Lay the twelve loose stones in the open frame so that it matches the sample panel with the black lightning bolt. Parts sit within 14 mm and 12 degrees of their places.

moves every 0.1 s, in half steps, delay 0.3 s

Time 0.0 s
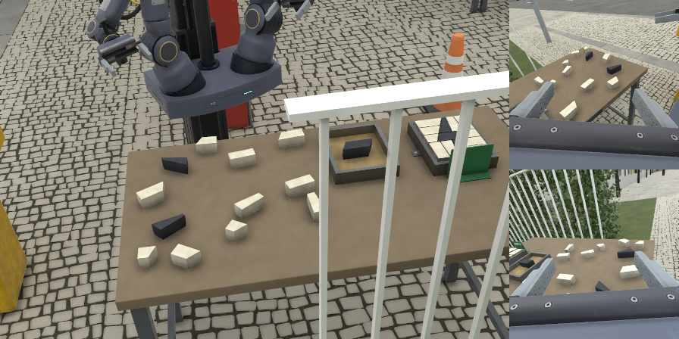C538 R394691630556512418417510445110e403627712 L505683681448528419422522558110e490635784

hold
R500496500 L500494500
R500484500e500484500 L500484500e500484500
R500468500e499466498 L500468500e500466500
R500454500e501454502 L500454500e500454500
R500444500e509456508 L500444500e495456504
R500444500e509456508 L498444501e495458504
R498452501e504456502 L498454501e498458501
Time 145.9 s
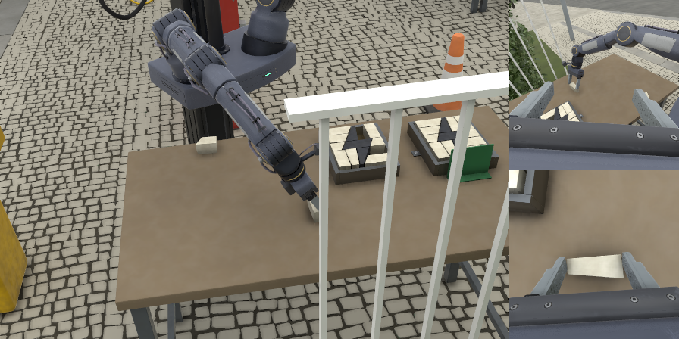C538 R522753540545588515531500405077e452675591 L527655667462528412413522544110e496607767

hold
R498498501500500500500
hold
hold
R498484501
R500468503
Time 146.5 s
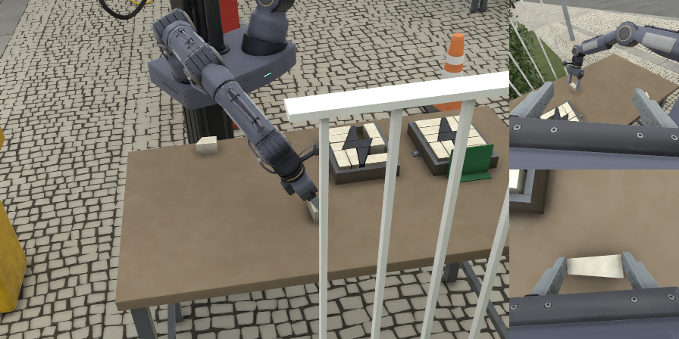C538 R522753540546588515531500405077e452675591 L527656667462528412413522544110e496607767

R501446504500502500500e490466500
R505434514
R516430535500504500500
R534436562500506500500
R544458582500506500500
R548474591500506500500
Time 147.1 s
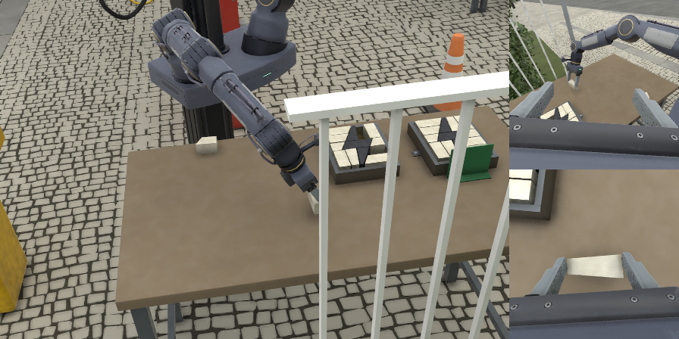C538 R522744541545588515530500405077e450668592 L527655667462528412413522544110e496607766

R549490596500506500500
R549494593500506500500
R550496595502506499500
R549496593502506499500
R550498597500506500500
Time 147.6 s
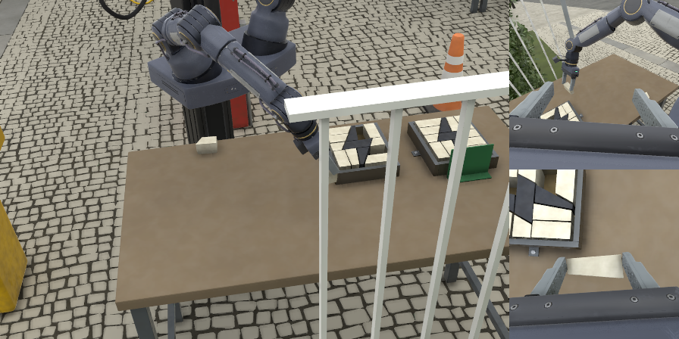C538 R533735561546588512525500403077e451649598 L527656667462528412413522544110e496607766

R550496595500506500500
R549496593500506500500e539480539
R549498593500506500500
R550498595499506498500
R549498593499506498500
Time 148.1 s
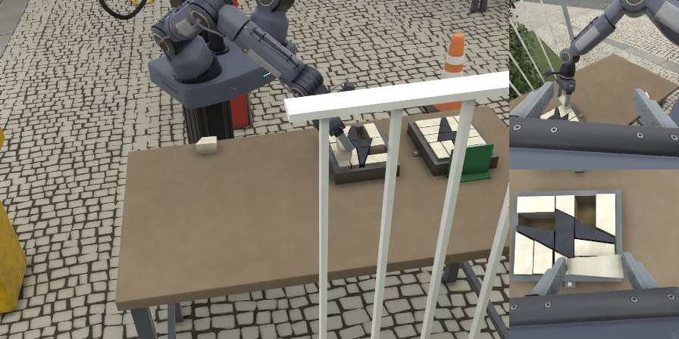C538 R546735585547588510520500402077e460640608 L527656667462528412413522544110e496607766

R541500582500506500500
R535500567
R525504551500504500500
R516506535
R506504518
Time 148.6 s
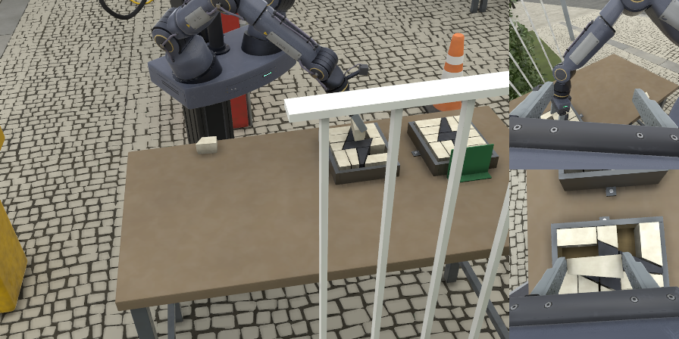C538 R559735608547588507514500401077e471636620 L527656667462528412413522544110e496607766

R501498504
hold
hold
hold
hold
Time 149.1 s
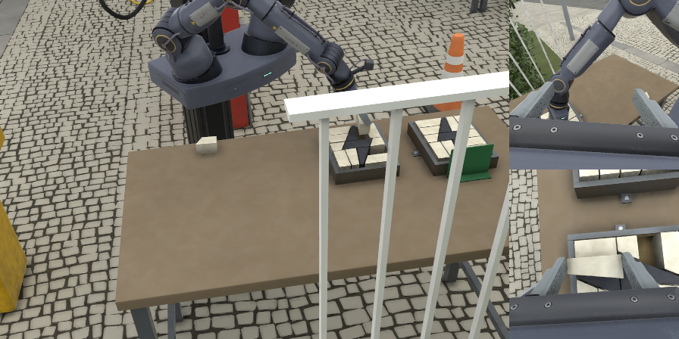C538 R563737615547588506513500401077e476636626 L527656667462528412413522544110e496607766

hold
R496496498
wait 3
R496514501
R496528501500502497500
R496536501
R498528501
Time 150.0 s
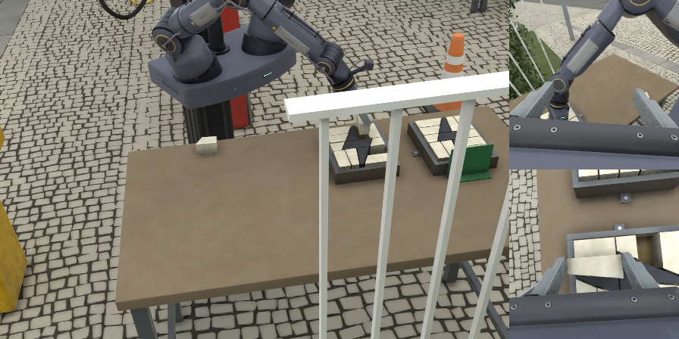C538 R563737615547588506513500401077e476636626 L527656667462528412413522544110e496607766

R497524500
R497522500
R497518500
R498514501
R498508501
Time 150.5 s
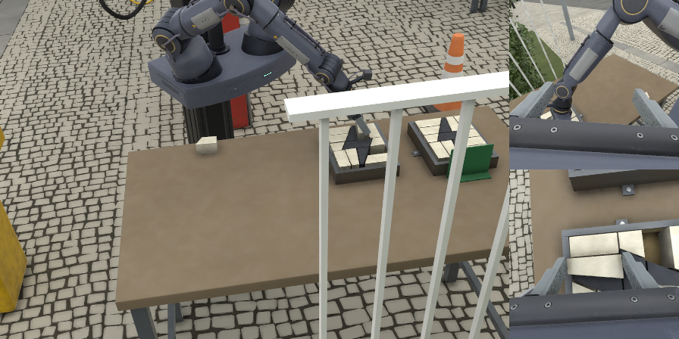C538 R563745615548587506512500401077e478640624 L527656667462528412413522544110e496607766

R498506501500500500510
R498502501500500500509
hold
hold
hold
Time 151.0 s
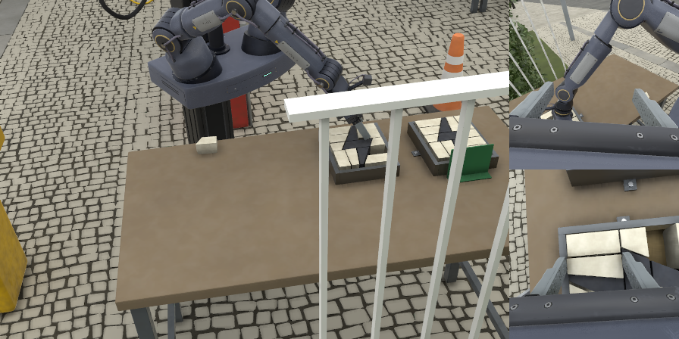C538 R563749615548587506512500401077e479643623 L527656667462528412413522544110e496607766

hold
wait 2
R496482501
R487466500500500500474
R464462502
R435472503500502500500
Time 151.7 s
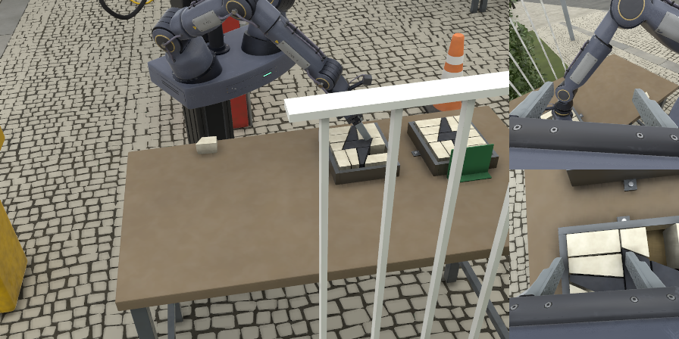C538 R563748615548588506512500401086e479643623 L527656667462528412413522544110e496607766

R410482502
R395490503500502500500
R388496504
R389498505501502502500
R388498504501502502500
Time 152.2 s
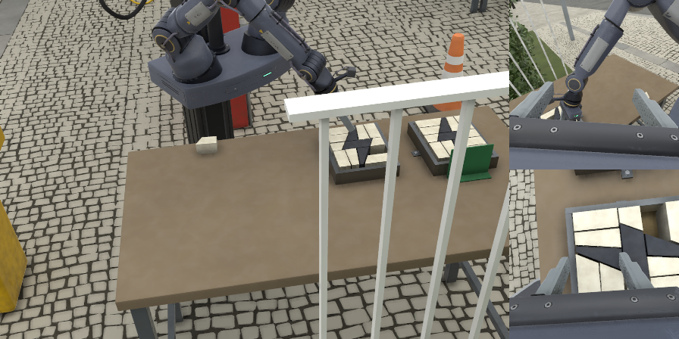C538 R549742615548587505511500401061e470633622 L527656667462528412413522544110e496607766

R388500506500502500500
R389500505500502500500
R389500505
R391498504501502502500
R389500505
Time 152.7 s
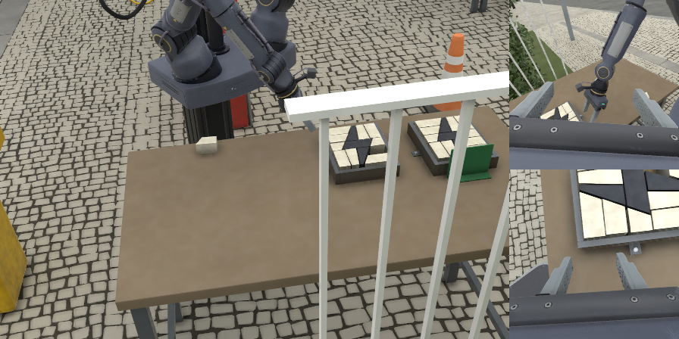C538 R521741616549587504509500400060e452625617 L527656667462528412413522544110e496607766

R389500505500504500500
R392500506
R392498506
R389500505500502500500
R389500505
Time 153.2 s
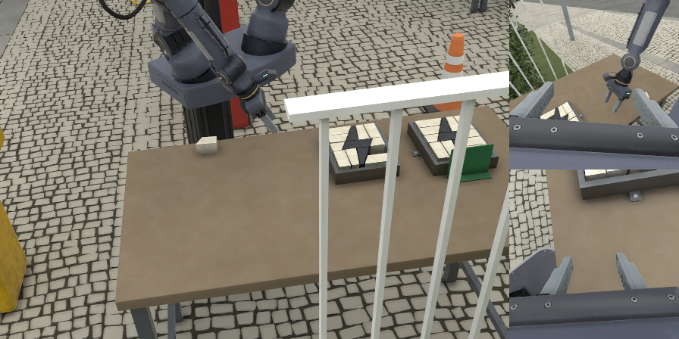C538 R493741617548587503506500400060e429621612 L527655667462528412413522544110e496607766

R389500505501502502500
R396500505501502502500
R401502504
R411506504500502500500
R418508504500504500500
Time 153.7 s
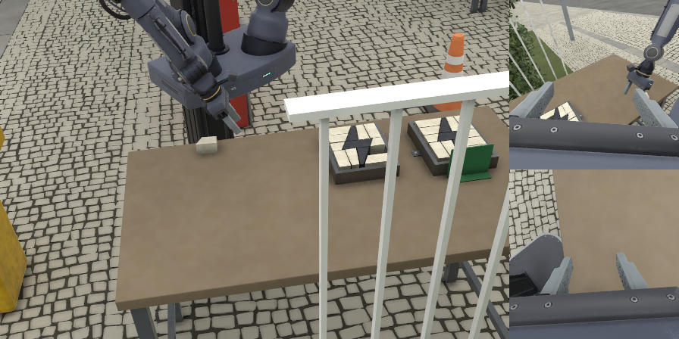C538 R465741618548587502505500400060e401621615 L527655667462528412413522544110e496607766

R438514504
R457518502
R477514500
hold
hold
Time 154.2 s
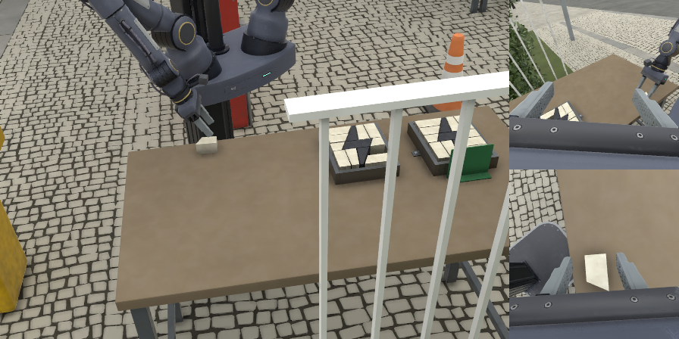C538 R445744619549587501503500400060e379624625 L527655667462528412413522544110e496607766

hold
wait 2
R501500502
hold
R502500503
R501500502
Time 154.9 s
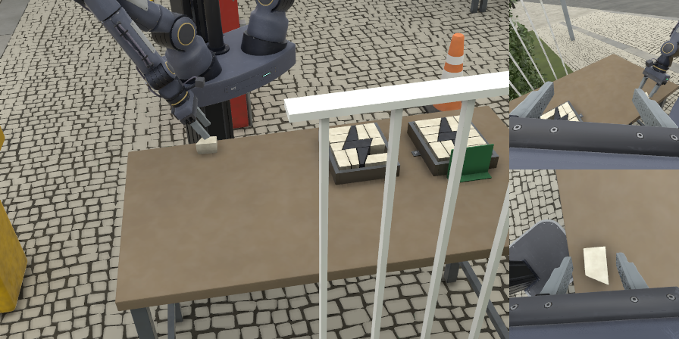C538 R443745619548587501503500400060e376626626 L527655667462528412413522544110e496607766

hold
hold
R502512499
R502528499
R502534499
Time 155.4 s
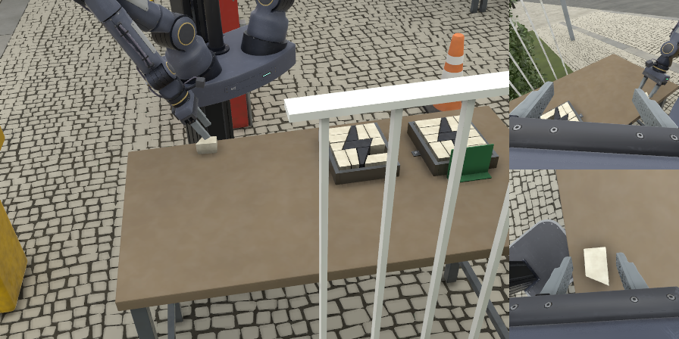C538 R444745619548587501503500400060e377626625 L527655667462528412413522544110e496607766

R500528500500500503500
R500520500
R500516500
R500510500
hold
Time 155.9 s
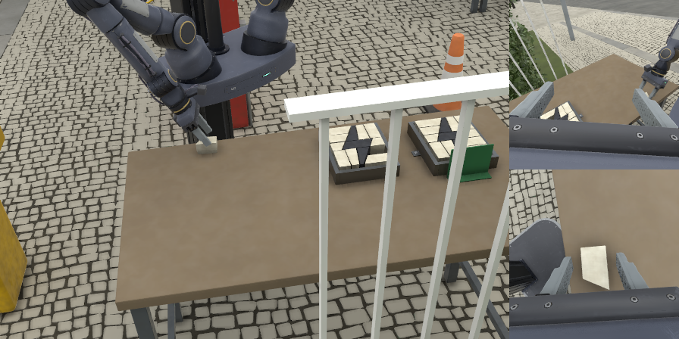C538 R444752619548588502503500400060e378631618 L527655667462528412413522544110e496607766

hold
R500498503500500500460
R500500503500500500460
R500500503500500500460
R500500500500500500460
R500498500500500500460
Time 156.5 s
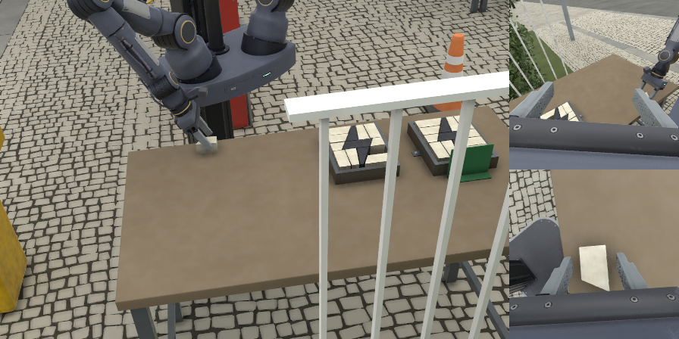C538 R444753619548588501503500400060e379633616 L527655667462528412413522544110e496607766

hold
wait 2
R501484502
R501466502
R506444501
R518432497e495450564
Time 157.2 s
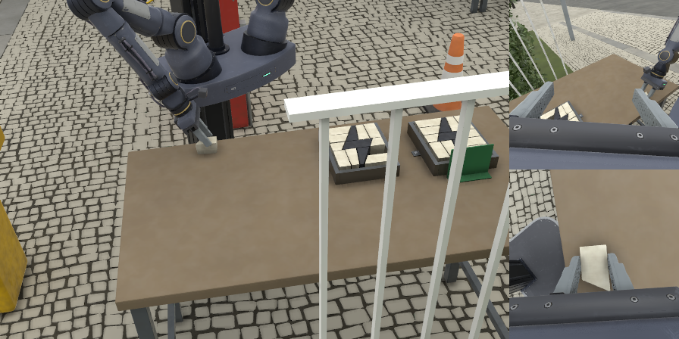C538 R444753619548588502503500400037e379633616 L527655667462528412413522544110e496607766

R547428490499498498500e521452544
R576440485e550462510
R597462480499496498500e572478473
R596484478
R600494478502498499500
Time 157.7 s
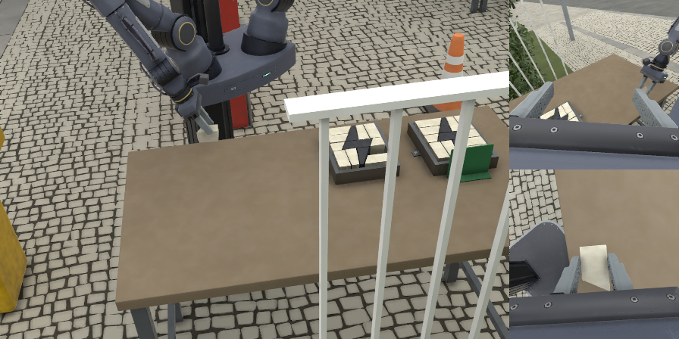C538 R448740618547588502503500400037e380622627 L527655667462528412413522544110e496607766

R608496477
R613496478500498500500
R615496477497496500500
R615496477
R610498478499498498500
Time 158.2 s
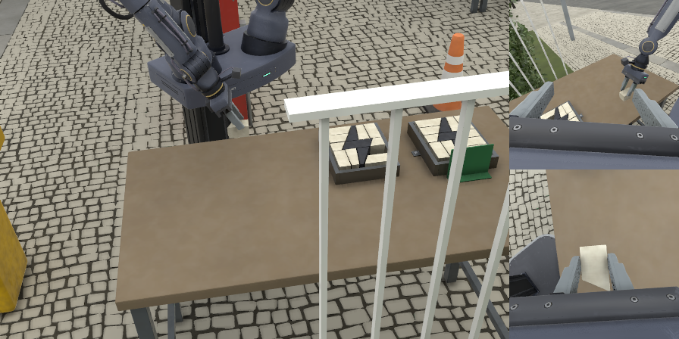C538 R473735612548588503505501400037e402619617 L527655667462528412413522544110e496607766

R615496477499498498500
R613496478
R612496476499498498500e576530485
R612496476500496500500
R612496476
